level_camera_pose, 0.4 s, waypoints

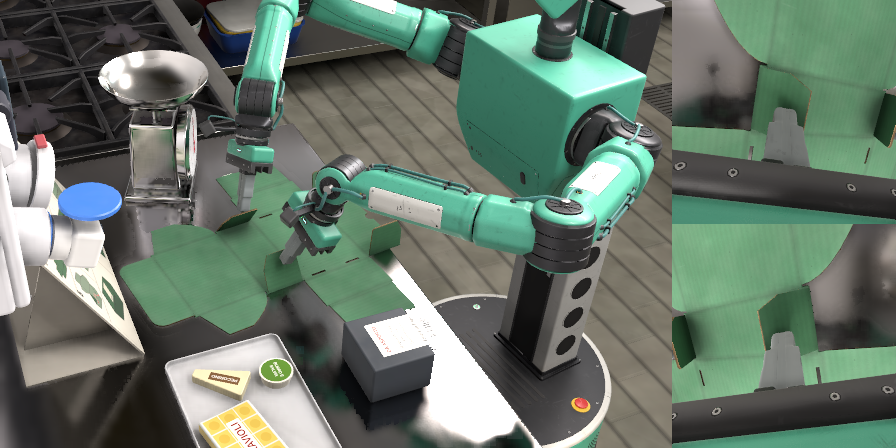R -126 1056 1451, -9 90 -43, -51 33 80, 0. L -33 1057 1299, -42 90 10, -51 -33 79, 0. Base. Camera 1115, 3 60 80, 100 -5 0
R468764613491590457449533580000 L492764575458590510449467579000 B500500500

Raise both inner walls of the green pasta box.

R466755628488592464448525582041 L505755565463593504448475581041
